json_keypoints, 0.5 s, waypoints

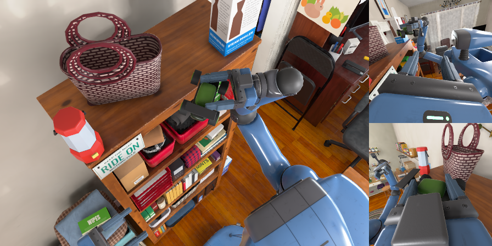R 413 -55 1972, 58 82 -2, 81 -57 13, 73. L 299 299 1902, -10 -100 -1, -93 9 -36, 57. Camera 115 292 2627, 36 -32 -87, -68 -73 -2
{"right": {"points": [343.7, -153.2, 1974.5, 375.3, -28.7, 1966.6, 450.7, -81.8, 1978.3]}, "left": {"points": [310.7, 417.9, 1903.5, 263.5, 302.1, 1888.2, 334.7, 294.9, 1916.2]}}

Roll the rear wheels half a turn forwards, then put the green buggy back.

{"right": {"points": [354.0, -199.7, 1966.9, 429.4, -97.5, 1967.5, 476.2, -166.2, 1976.0]}, "left": {"points": [310.5, 418.2, 1903.5, 263.3, 302.4, 1888.2, 334.5, 295.2, 1916.2]}}
